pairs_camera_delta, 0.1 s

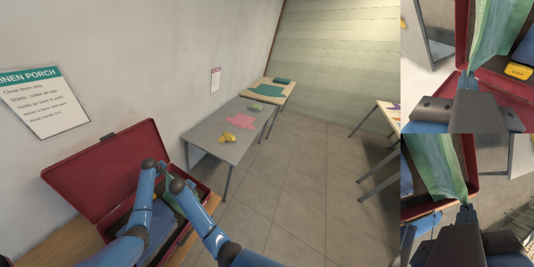R -42 343 786, 28 47 84, 54 -80 27, 6. L -236 255 904, 14 40 91, -61 76 -24, 4. Base. Head 0 38. Camera 1019, 0 -79 -62

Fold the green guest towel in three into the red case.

R: position x=+10 y=+3 z=+19 rotation rx=+0.7 ry=+0.1 rz=-0.6 grip=-1 | L: position x=+11 y=+2 z=+20 rotation rx=+0.9 ry=+0.5 rz=-0.1 grip=-2 | head pan=-0.1 tilt=+0.0
